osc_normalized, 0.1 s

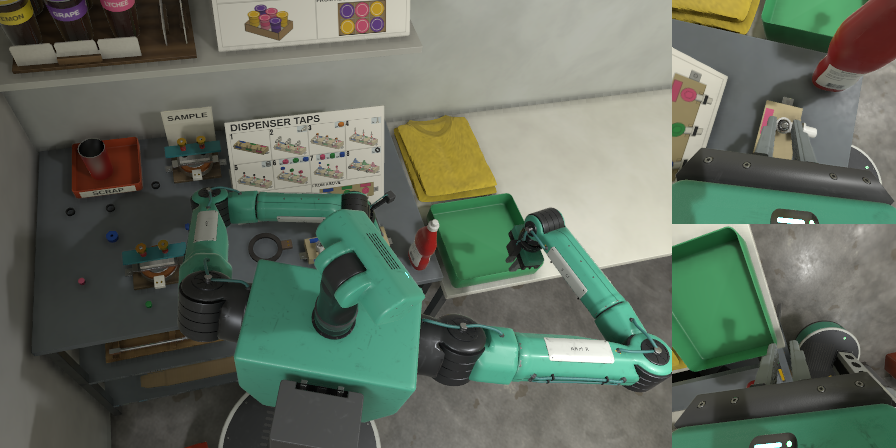R 452 -479 167, -1 1 -100, -95 -30 0, 17. L 526 -104 99, 29 -41 -86, -89 -45 -9, 21. Base. Camera -324 30 1453, 53 -1 -85, 15 -98 10

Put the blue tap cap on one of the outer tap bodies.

[0.000, 0.000, 0.000, 0.000, 0.000, 0.000, 0.69, -0.015, 0.114, 0.057, 0.019, 0.018, -0.001, 0.13, 0.000, 0.000, 0.000]
